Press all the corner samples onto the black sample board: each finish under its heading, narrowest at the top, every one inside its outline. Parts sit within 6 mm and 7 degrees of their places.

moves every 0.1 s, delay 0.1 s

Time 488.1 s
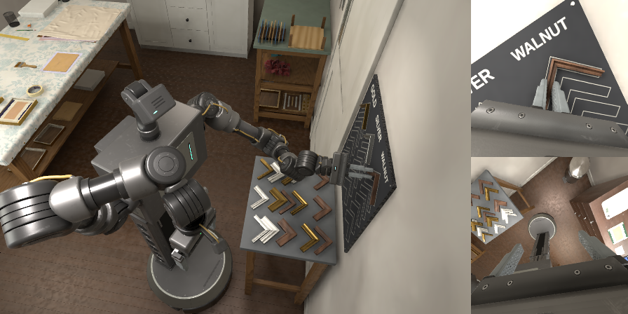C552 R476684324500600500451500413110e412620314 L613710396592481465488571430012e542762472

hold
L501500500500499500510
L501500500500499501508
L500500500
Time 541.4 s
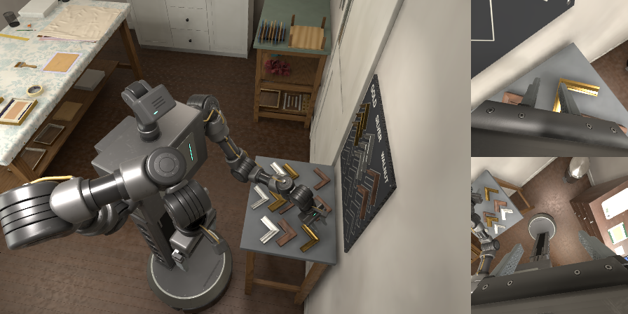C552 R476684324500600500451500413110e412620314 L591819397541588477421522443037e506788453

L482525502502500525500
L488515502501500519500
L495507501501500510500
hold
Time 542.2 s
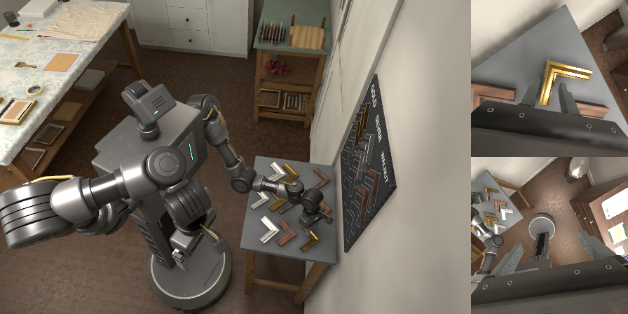C552 R476684324500600500451500413110e412620314 L585827398515597478417500444037e507784442

L501508500
L501516500
L500516500
L500510500500500500463
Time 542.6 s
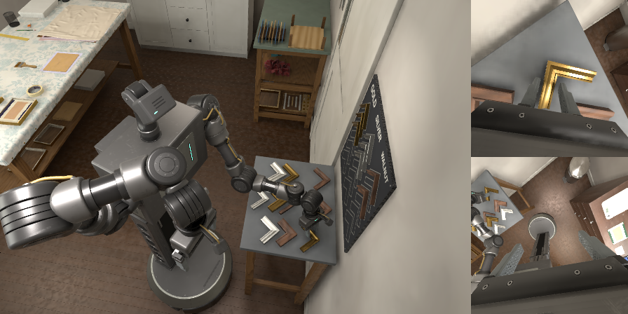C552 R477684324500600500451500413110e412620314 L585831398515597479417500444037e508784443

L500505500
hold
hold
L500498500
L500486500
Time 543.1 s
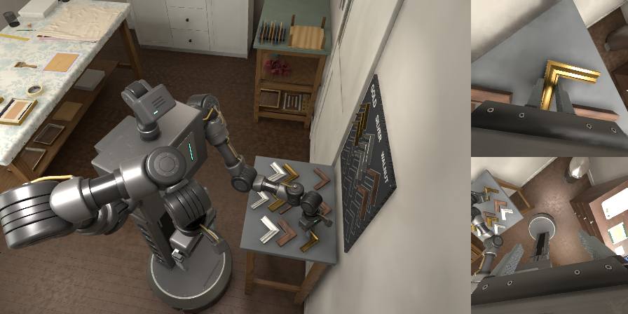C552 R476684324500600500451500413110e412620314 L585833398514597479417500444024e508784443

L500473501500500498500
L503469504500499491500
L506473510500498483500
L510473519500498477500
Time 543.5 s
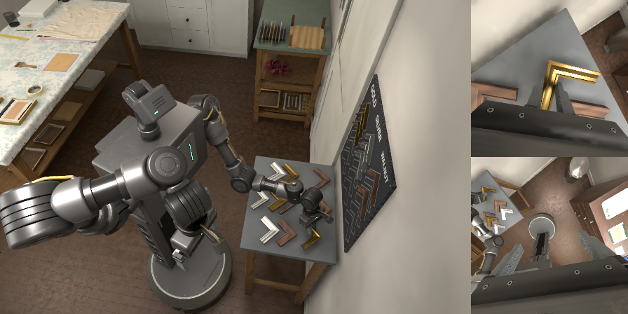C552 R477684324500600500451500413110e412620314 L586824398520596479418504443024e507785443

L513469527500499473500
L515466534499500472500
L516465537498500472500
L516463540497501472500
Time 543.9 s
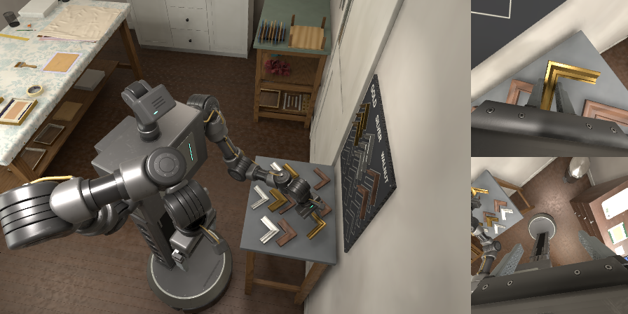C552 R476684324500600500451500413110e412620314 L591812408553583480426533442024e504791466

L516462543497502472500e514478589
L516460546496503472500
L516458548496502472500
L516456550495502473500
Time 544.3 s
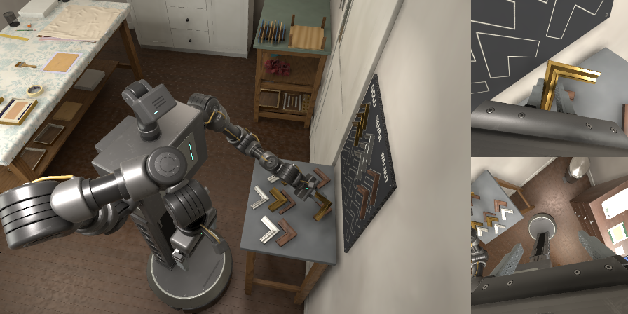C552 R477684324500600500451500413110e412620314 L598794428582551474445559441024e509781507

L517455552495502473500
L517454554494503473500
L516455553493502474500
L516455553492502476500
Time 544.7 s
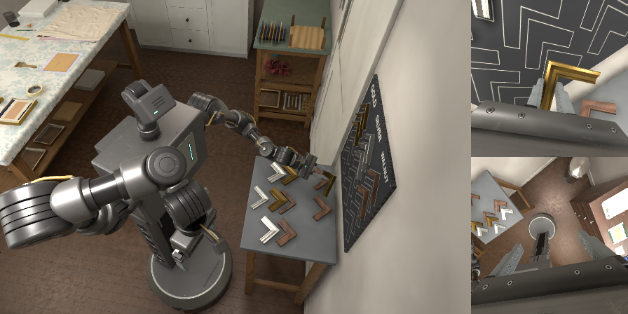C552 R476684324500600500451500413110e412620314 L603778446593520469464570438024e505773523

L516456552493502478500
L517457552494502482500
L518458549495501487500e503468527
L519466537
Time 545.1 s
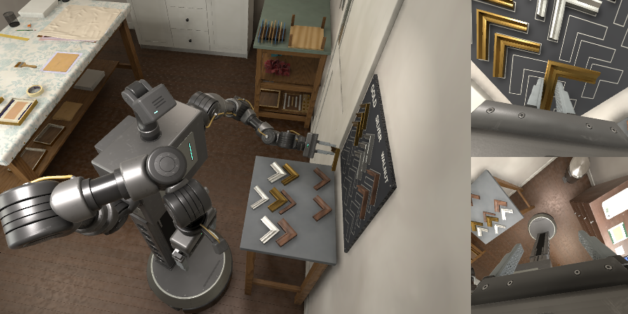C552 R477684324500600500451500413110e412620314 L610760468593488465484572432024e501763537

L519477525499500498500
L513489513
hold
L500499499
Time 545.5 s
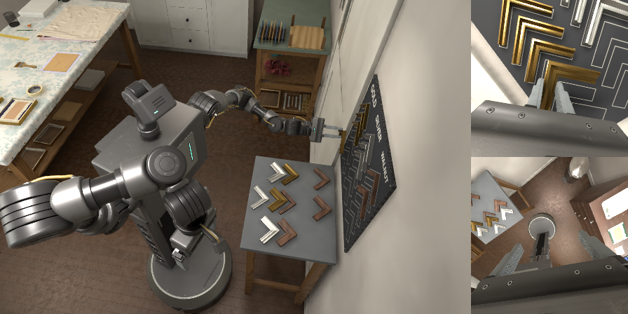C552 R477684324500600500451500413110e412620314 L617749479592482465487571430024e505753543

hold
hold
hold
L510501499500500500509
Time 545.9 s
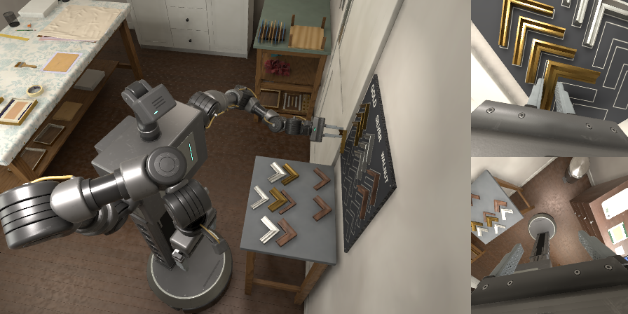C552 R476684324500600500451500413110e412620314 L617749479592482465487571430024e505753543

L519501497
L522500496
L519500496
L514500497
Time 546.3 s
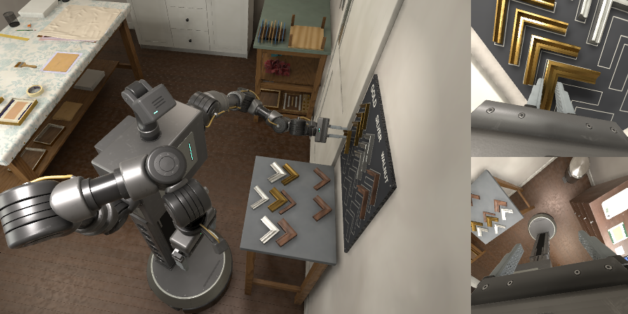C552 R477684324500600500451500413110e412620314 L623749478592481465487571430025e509755540

L509499498
L506500499
hold
L502500500500500500509
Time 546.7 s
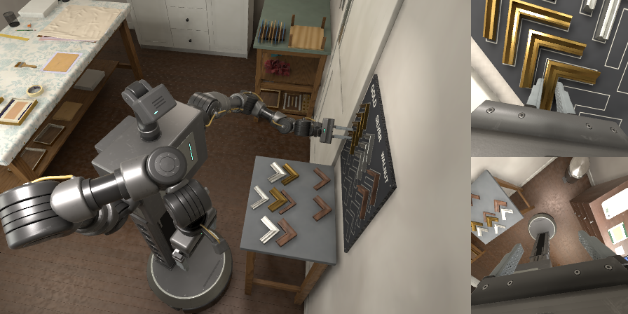C552 R476684324500600500451500413110e412620314 L627749477592482465487571430025e512756537

hold
hold
hold
hold
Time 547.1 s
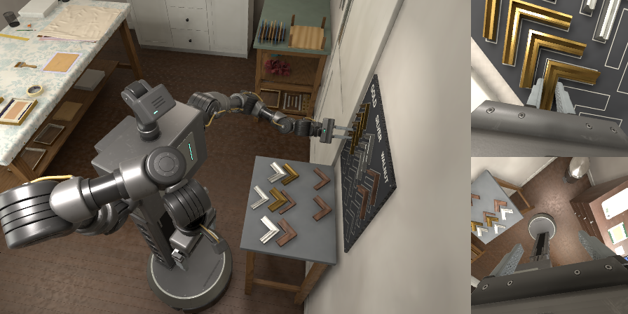C552 R476684324500600500451500413110e412620314 L627749477592482465487571430025e512756537

L501500500500500500510
L501500500500500500508
hold
hold
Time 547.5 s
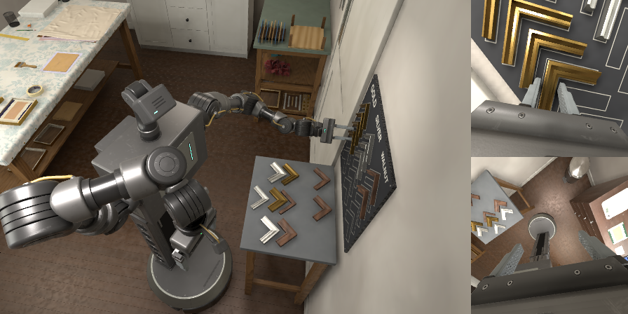C552 R477684324500600500451500413110e412620314 L628749477592481465487571430035e512756537

hold
hold
hold
hold
L486500502
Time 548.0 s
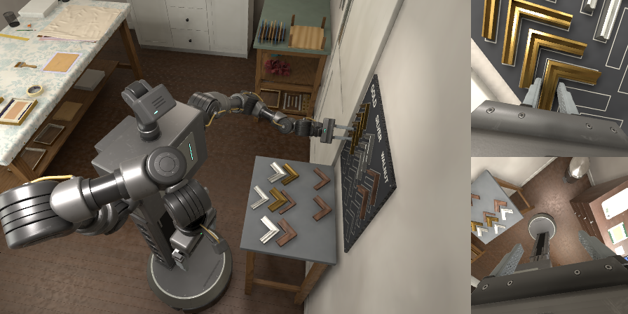C552 R476684324500600500451500413110e412620314 L628749477592481465487571430033e512756537

L471501505500500501500
L458506504501500508500
L452514501502500515503
L450527493503501522500e483462530
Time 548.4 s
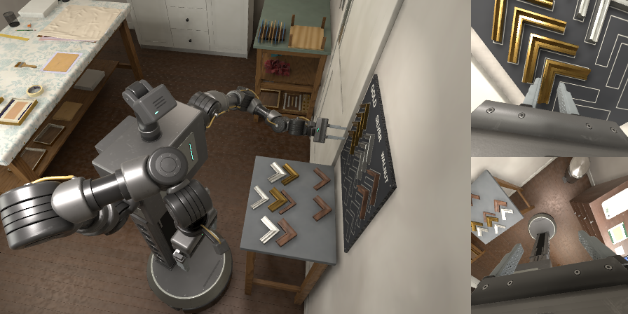C552 R477684324500600500451500413110e412620314 L618751479592486465484570431033e506752543

L451541485504502526504e492464522
L455549479504501528500e501472513
L457555476505501529500
L458556475505501528500
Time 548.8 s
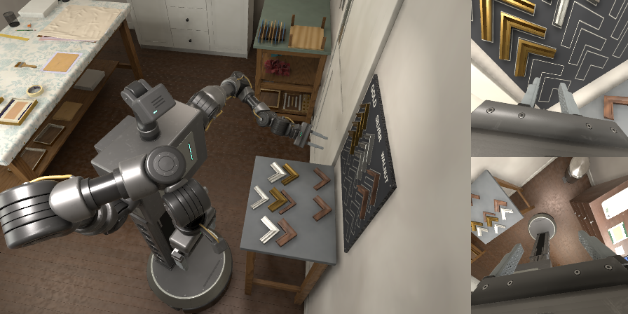C552 R476684324500600500451500413110e412620314 L598765474591519463460564434037e501739553

L456555476505501527500
L454553477505501527500
L453552478505501526500
L451550479505501526500
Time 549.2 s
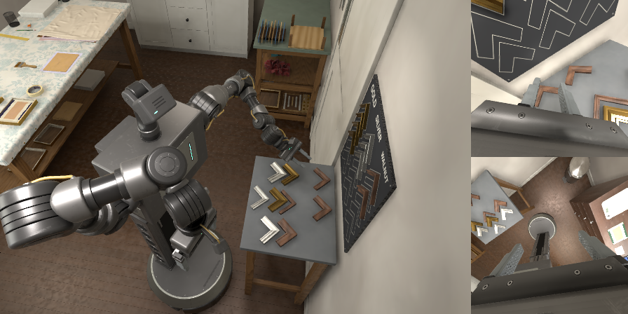C552 R477684324500600500451500413110e412620314 L580788464576555465437548439037e507737551

L448549480506501526500
L445546483506501526500
L442543485506500526500
L440541488506500526500
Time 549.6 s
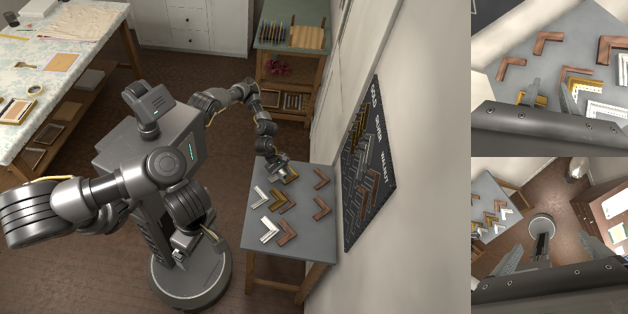C552 R477684324500600500451500413110e412620314 L559808455552580469423527442037e515744543

L441537490506499525500
L450532493506499522500e518518470
L465525497505499516500e514509479
L481515499503500509500
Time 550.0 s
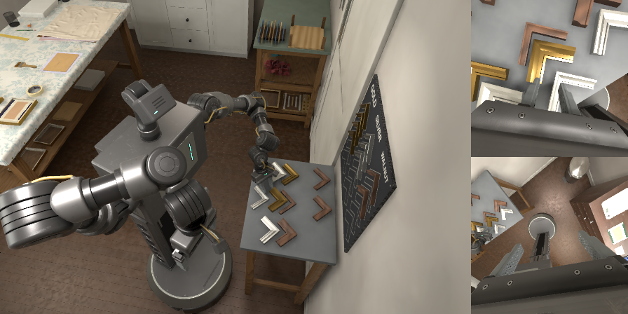C552 R477684324500600500451500413110e412620314 L536823451523594476418506443037e523754530

L492506500501500504500
hold
hold
hold
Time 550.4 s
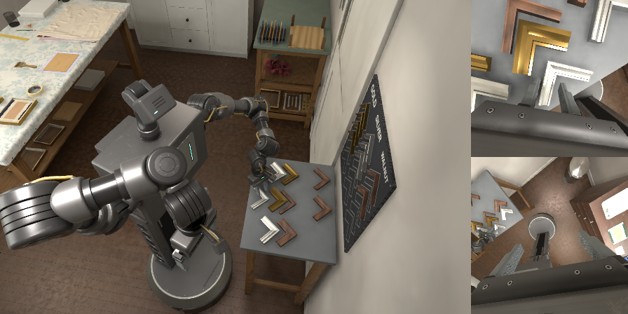C552 R477684324500600500451500413110e412620314 L531827451515597479418500442037e524755527

L501508499
L501516499
L500516500
L500510501500500500463
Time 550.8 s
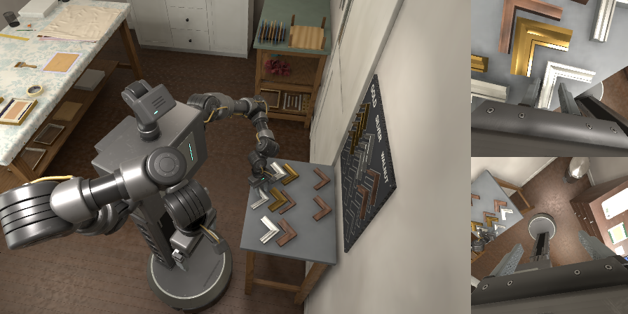C552 R477684324500600500451500413110e412620314 L531830451515597479418500442037e523756527

L500504501
hold
L500500500
hold
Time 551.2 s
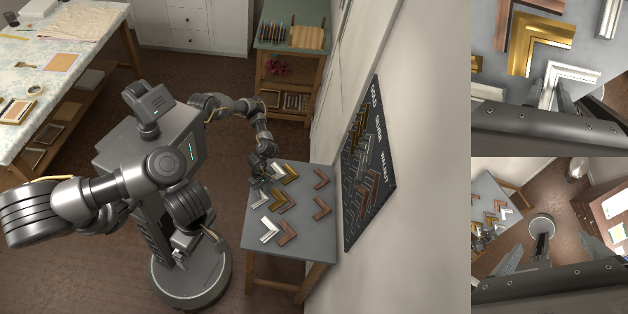C552 R477684324500600500451500413110e412620314 L531833451515597479418500443025e521757528

hold
L500498500
L500486499
L503472499499501499500
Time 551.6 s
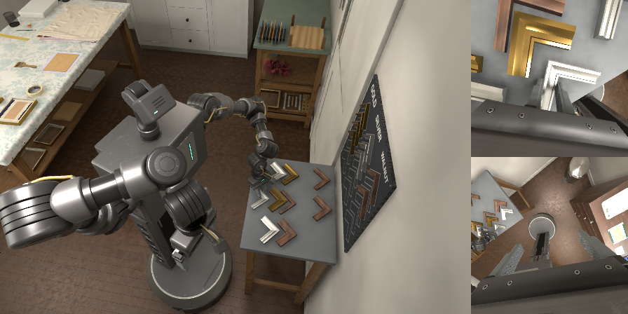C552 R477684324500600500451500413110e412620314 L531832451515597479418500442024e521757528

L516466498497502492500e513480505
L533467495495504485500
L549468493494504480500
L560467492493503478500
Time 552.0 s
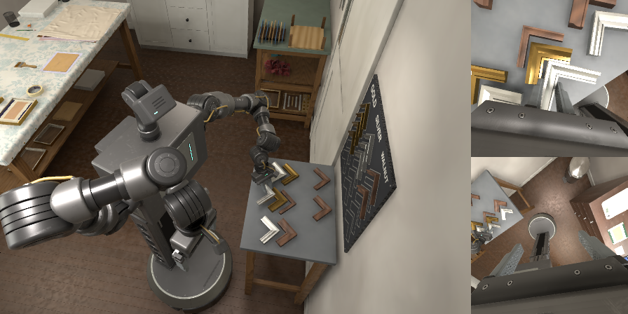C552 R477684324500600500451500413110e412620314 L540819449527593474417509446024e526751530

L565466491492502477500
L565464490492502477500
L564461490492501476500
L562458490492500474500
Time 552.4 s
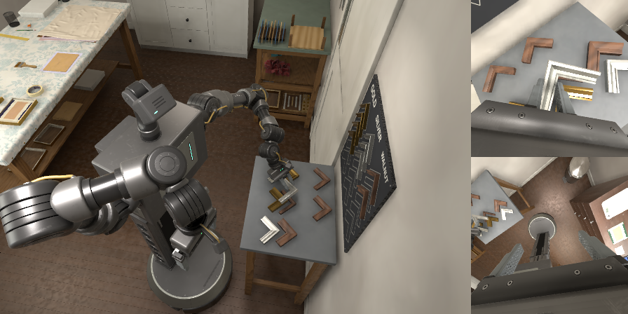C552 R477684324500600500451500413110e412620314 L566805446553577464421529446024e522746536

L560454490492499472500
L556451492493498471500
L550450493493497471500e487531486
L544449494494496471500
